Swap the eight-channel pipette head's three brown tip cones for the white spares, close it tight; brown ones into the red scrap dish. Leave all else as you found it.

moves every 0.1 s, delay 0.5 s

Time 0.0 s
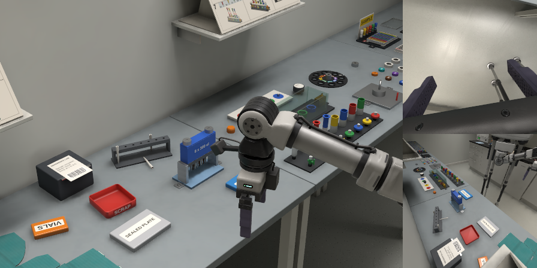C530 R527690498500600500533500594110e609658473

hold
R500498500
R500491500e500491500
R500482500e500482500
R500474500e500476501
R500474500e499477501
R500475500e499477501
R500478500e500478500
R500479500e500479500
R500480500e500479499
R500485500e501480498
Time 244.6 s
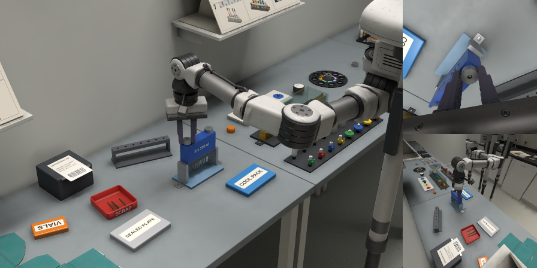C530 R491719623500600500400500497024e558673564

R500500500500562500500e500500500
R500500500500563500500
R500500500500563500500e500500500
R500500500500562500500
R500500500500562500500e499499501
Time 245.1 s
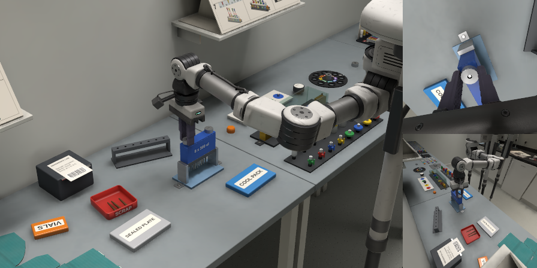C530 R491719623500600500452500588024e558674564

R500500500499562500500
R500500500500563500500
R500500500500563500500e500501500
R500500500500562500500
R500500500500562500500e500499500
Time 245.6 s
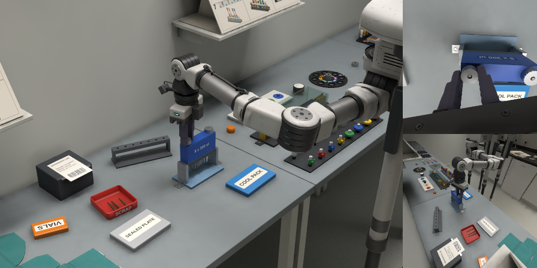C530 R491720623500600500556500583024e558675564

R500500500500562500500
R500500500500563500500e499500501
R500500500500563500500
R500500500500562500500e499499501
R500500500500562500500
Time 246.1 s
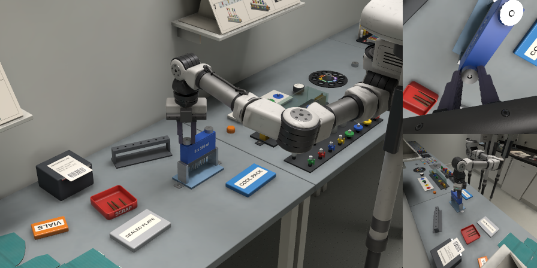C530 R491720623500600500599500489024e558675564

R500500500500562500500e500500500
R501500500500562500500
R501500500500559500510e501499499
R501500500500538500508
R500500500500516500500
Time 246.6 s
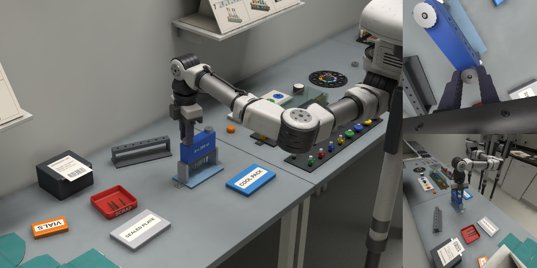C530 R491720623500600500535500406024e558676564

hold
hold
hold
hold
hold
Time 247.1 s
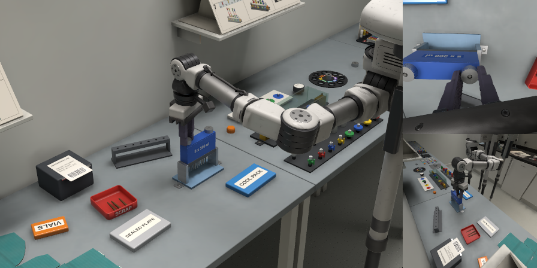C530 R491720623500600500450500413025e558676564

R500500500500475500500
R500500500500451500500e499499501
R500500500500439500500
R500500500500438500500e500497500
R501500500500437500500
R501500499500437500500e502497498
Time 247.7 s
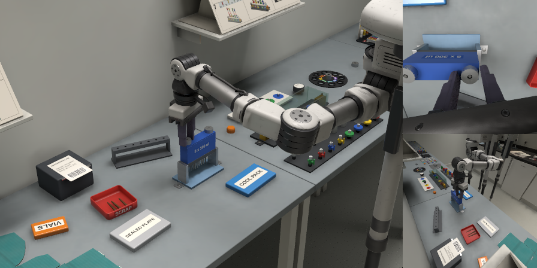C530 R491720623500600500451500413032e558676564

R500500500500438500500
R499499500500438500500
R500499501500438500500e499498501
R500500500500438500500
R500500500500438500500e500497500
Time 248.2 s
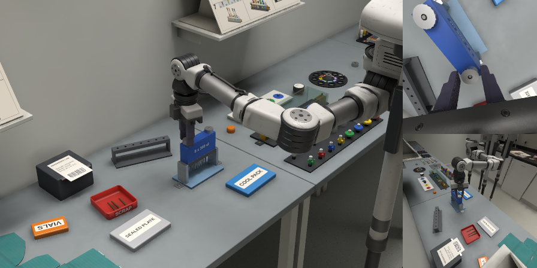C530 R491720623500600500553500415032e558676564

R500501500500437500500
R500500500500437500500e500498500
R500500500500438500500
R500499500500438500500e501496500
R500500500500438500500
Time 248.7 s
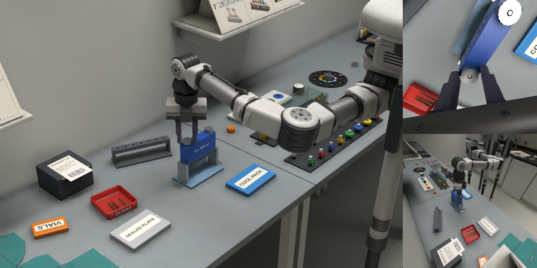C530 R491719623500600500600500508032e558675564

R500500500500437500500e500497500
R500499500500437500500
R500500500500438500500e500497500
R500501500500438500500
R500499500500438501500e500497500
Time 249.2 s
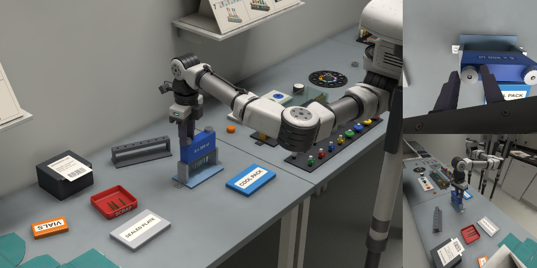C530 R491720623500600500538500592032e558675564

R500500500500438501500
R500500499500437500500e500497500
R500501500501437500487
R500500500501438500500e500496500
R500500500500446500500
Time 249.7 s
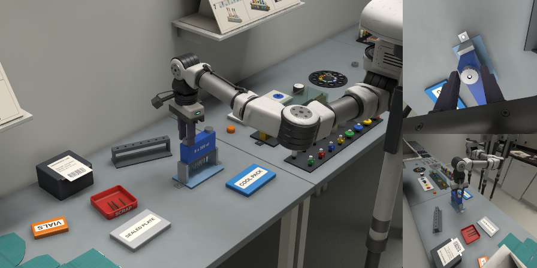C530 R491719623500600500435501576032e558674564

R500499500500486500500
R500500500500531500500e499500501
R500500500500557500500
R500500500500562500493e500502500
R500500500500562500504
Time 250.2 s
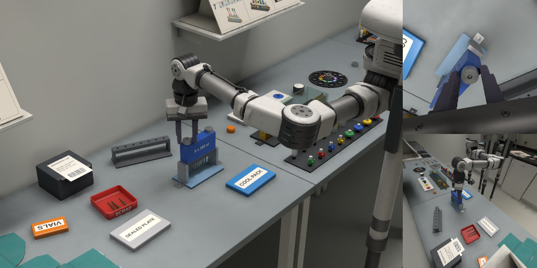C530 R491720623500600500402500478028e558673564

R500500500500562500500e500500500
R500500500500563500500
R500500500500563500500e501500499
R500500500500562500500
R500500500500562500500e500499500
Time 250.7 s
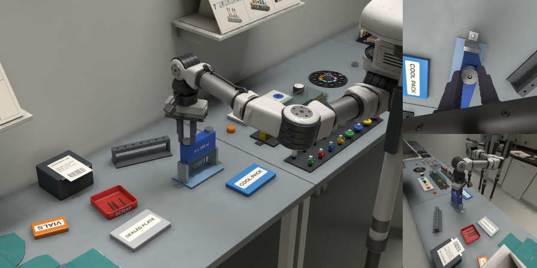C530 R491720623500600500408500539024e558673564

R500500500500563500500
R500500500500563500500
R500500500500562500500e501502499
R500500500500562500500
R500500500500562500500e500500500
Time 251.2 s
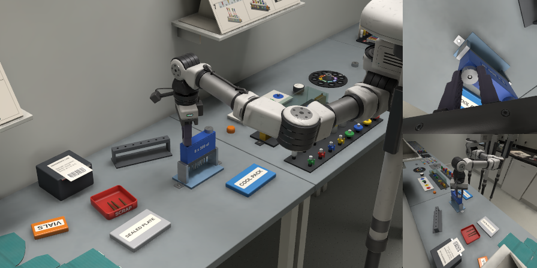C530 R491720623500600500493500600024e558674564

R500500500500562500500
R500500500500563500500e499499501
R500500500500563500500
R500500500500562500500e499499501
R500500500500562500500
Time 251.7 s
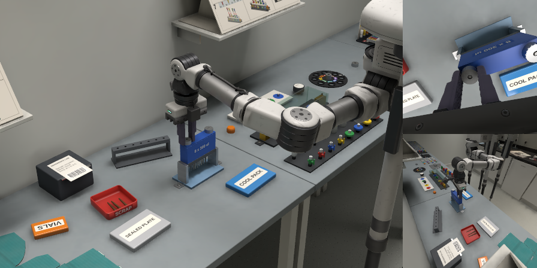C530 R491720623500600500586500552024e558675564

R500500500500562500500e500500500
R500500500500563500500
R500500500500563500500e499499501
R500500500500562500500
R500500500500562500500e499499501
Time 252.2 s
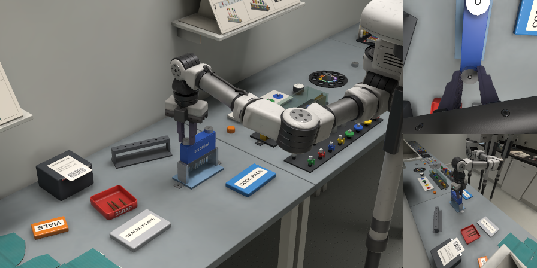C530 R491720623500600500585500448024e558676564

R500500500500558500510
R500500500500538500508
R500500500500516500500
hold
hold
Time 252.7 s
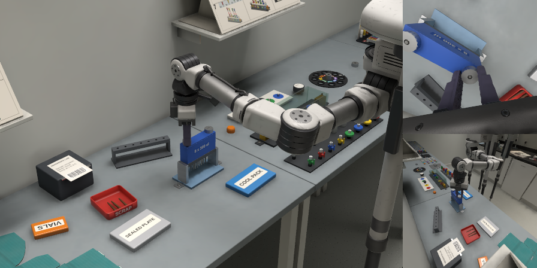C530 R491720623500600500493500400024e558676564

hold
hold
hold
R500500500500476500500e500496500
R500500500500451500500
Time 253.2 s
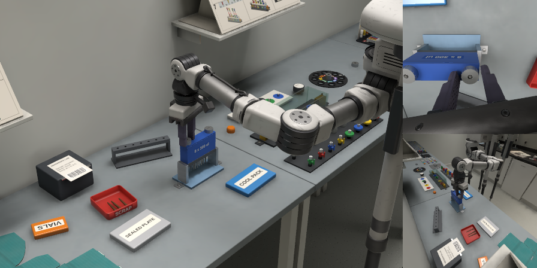C530 R491720623500600500450500414032e558677564

R500500500500438500500e500498500
R500500500500438500500
R500499500500438500500e500498500
R500500500500438500500
R500500500500438500500e500498500
R500500500500438500500
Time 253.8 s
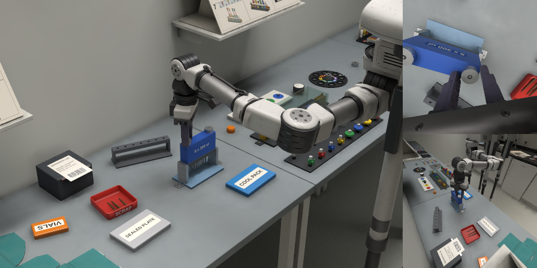C530 R491720623500600500490500400032e558676564

R500499500500438500500e499497501
R500500500500437500500
R500500500500437500500e500498500
R500500500500438500500
R500500500500438500500e499496501
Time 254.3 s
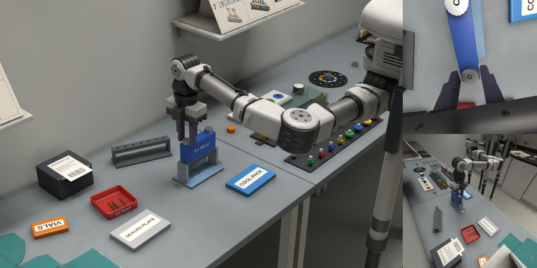C530 R491720623500600500584500446032e558676564

R500500500500438500500
R500499500500438500500e499496501
R500500500500438500500
R500500500500437500500e499497501
R500500500500437500500
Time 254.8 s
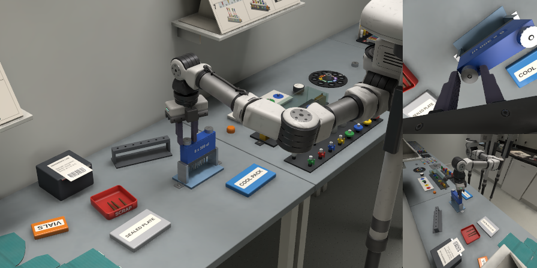C530 R491720623500600500587500550032e558675564

R500499500500438500500e500498500
R500500500500438500500e500497500
R500500500500438500500
R500500500500438500500e500498500
R500501500500438500500
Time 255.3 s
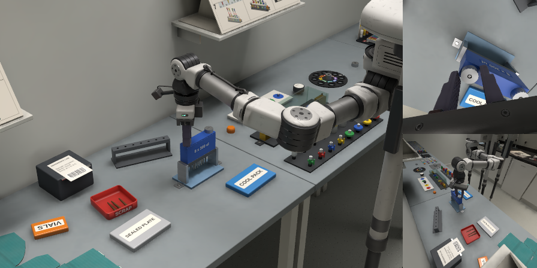C530 R491720623500600500495500600032e558675564

R500500500500437501487e500496500
R500500500500437501500
R500499499500446500500e502495499
R500500500501487500500
R500500500500531500500
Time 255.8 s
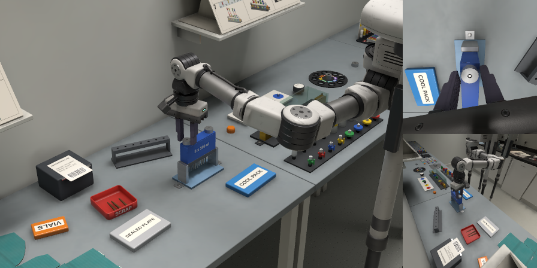C530 R491719623501600500409501542032e558674564

R500500500500557500500e500501500
R500500500500562500493
R500500500500562500504e500501500
R500500500500562500500
R500500500500563500500e500500500
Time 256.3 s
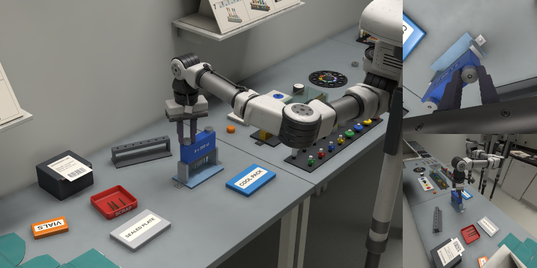C530 R491719623500600500403500476024e558672564

R500500500499563500500
R500500500499562500500e500500500
R500500500500562500500
R500500500500563500500e501501499
R500500500500563500500
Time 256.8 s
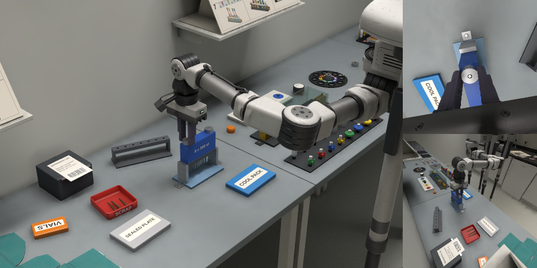C530 R491719623500600500433500575024e558674564

R500500500500562500500e500500500
R500500500499562500500
R500500500499562500500e500501500
R500500500500563500500e501501499
R500500500500563500500
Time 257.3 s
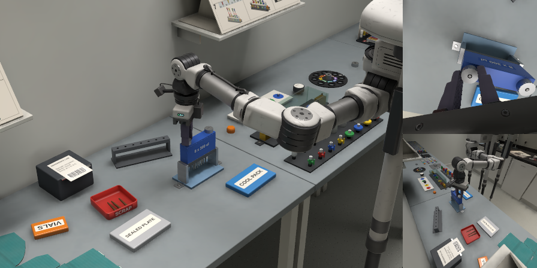C530 R491719623500600500537500593024e558675564

R500500500500562500500e500499500
R500500500500562500500
R500500500500562500500
R500500500500563500500e499501501
R500500500500563500500
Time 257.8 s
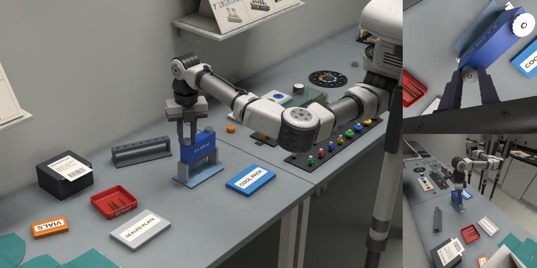C530 R491719623500600500599500510024e558675564

R500500500500562500500e499499501
R500500500500562500500
R500500500500562500500e500500500
R500500500500558500510
R500500500500538500508
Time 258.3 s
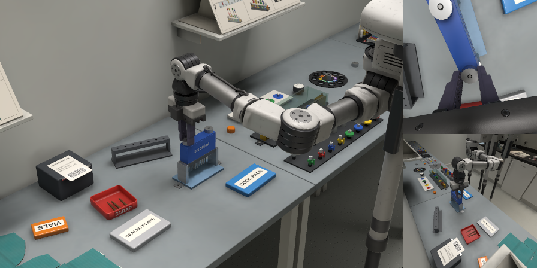C530 R491720623500600500554500416024e558676564

R500500500500516500500
hold
hold
hold
R500500500500475500500e500496500
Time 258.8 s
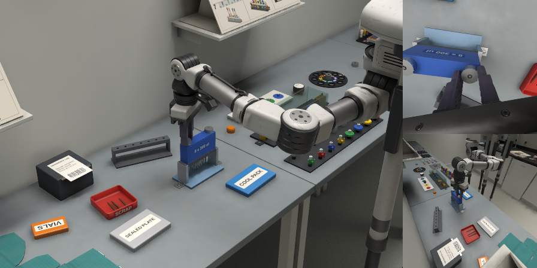C530 R491720623500600500455500411024e558676564

R500500500500451500500
R500500500500438500500e500498500
R500501500500437500500
R500500500500436500500e500498500
R500500500500436500500
R500500500500437500500e500497500
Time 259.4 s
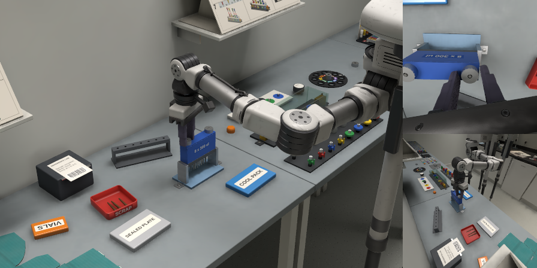C530 R491720623500600500459500409032e558677564

R500500500500437500500
R500500500500437500500e499497501
R500500500500437500500
R500500500500436500500e499497501
R500499500500436500500
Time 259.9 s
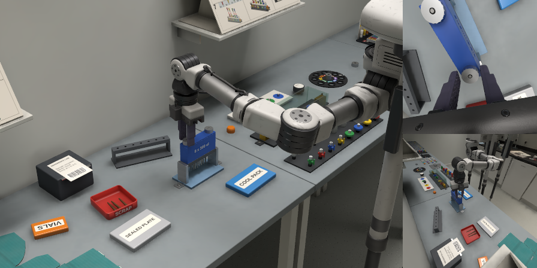C530 R491720623500600500564500423032e558676564

R500500500500437500500e500498500
R500500500500437500500
R500500500500437500500e500497500
R500500500500437500500
R500500500500437500500e501496500
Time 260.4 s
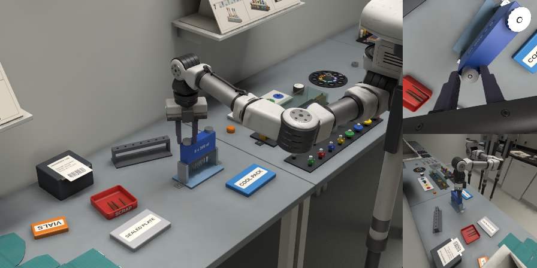C530 R491720623500600500597500523032e558675564

R500500500500436500500
R500499500500436500500e500497500
R500498500500437501500
R501501500500437501500e502497498
R500502500501441500468
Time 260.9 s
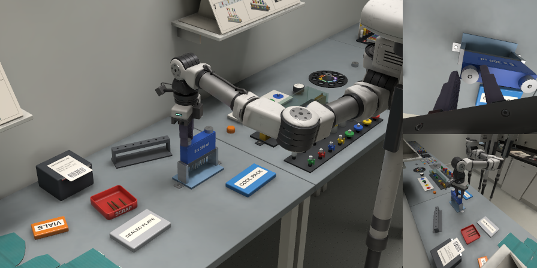C530 R491719623500600500523500597032e558675564

R500500500500461500500
R500499500500484500500
hold
hold
hold
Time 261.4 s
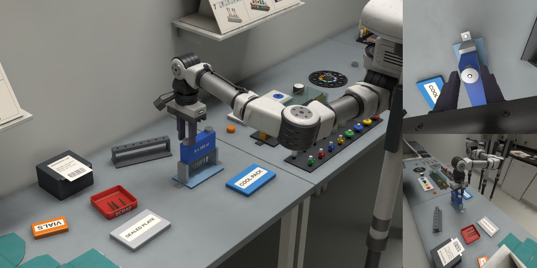C530 R491720623500600500423500563032e558674564

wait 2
R500500500500519500500e500499500
R500500500500539500500
R500500500500549500500e501500499
R500500500500550500500
R500500500500550500500
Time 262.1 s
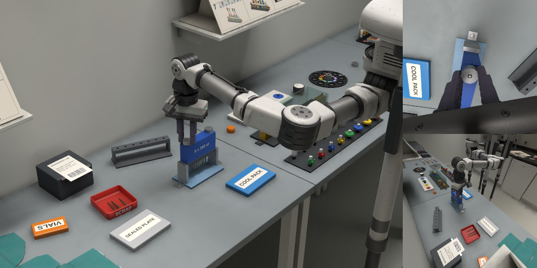C530 R491720623500600500406500533024e558674564

R500500500500550500500e501501499
R500500500500549500500
R500500500500549500500
R500500500499550500500e499500501
R500500500499550500500
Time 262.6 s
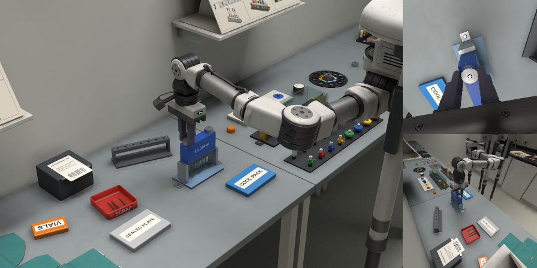C530 R491720623500600500441500581024e558674564

R500500500500550500500
R500500500500550500500e500499500
R500500500499550500500
R500500500499550500500
R500500500500550500500e500502500
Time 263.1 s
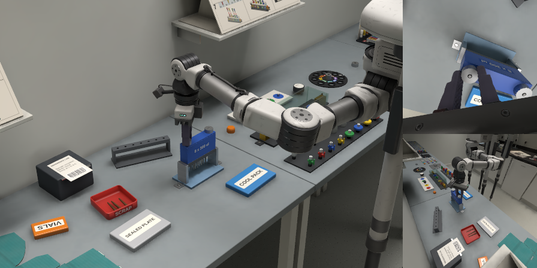C530 R491720623500600500525500597024e558675564

R500500500500549500500
R500500500500549500500e500499500
R500499500500550500500
R500499500500550500500
R500499500500548500500
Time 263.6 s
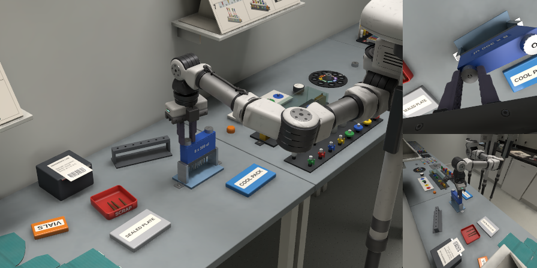C530 R491720623500600500590500543024e558675564

R500500500500538500500
R500500500500526500500
R500500500500495500500
hold
hold
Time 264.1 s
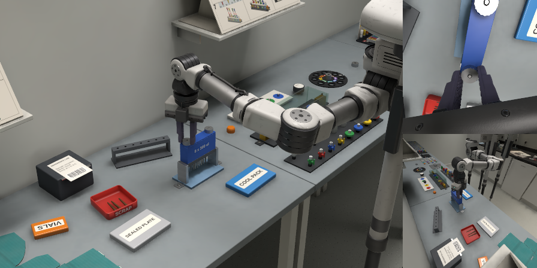C530 R491720623500600500591500459024e558676564

hold
hold
R500500500500499500510
R500500500500499500509
hold
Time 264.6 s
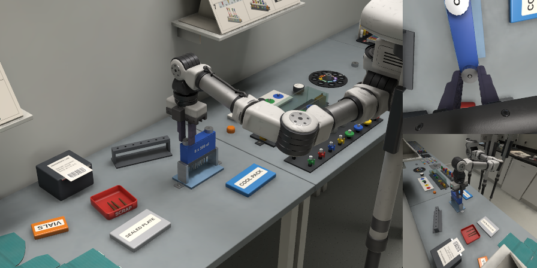C530 R491720623500600500578500438024e557678564

hold
hold
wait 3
R500494500500500500518
R501486499e503480498
R505475495e506470495
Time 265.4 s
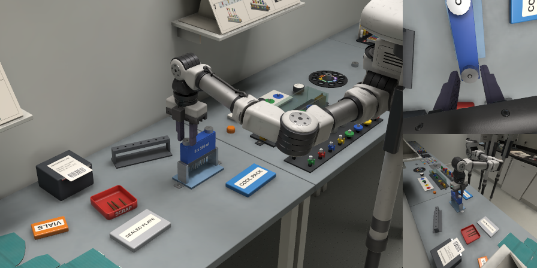C530 R491720623500600500579500439032e557678564

R511467490e511469491
R519463483e520464485
R526464477e527466481
R528464473e533467479
R527468475e533469482
R521476480e526478487
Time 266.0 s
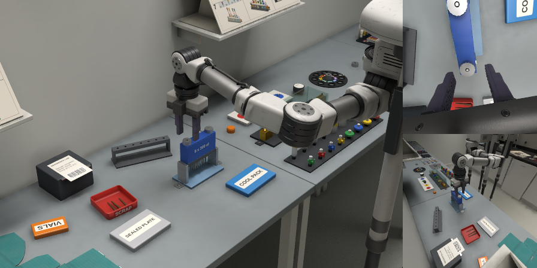C530 R492712622500600500579500439050e558671563

R514484487e516489492
R507493494
hold
hold
hold
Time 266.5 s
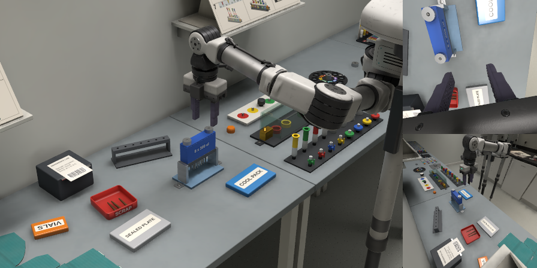C530 R505695610500600500579500439050e572654554

hold
hold
hold
hold
hold
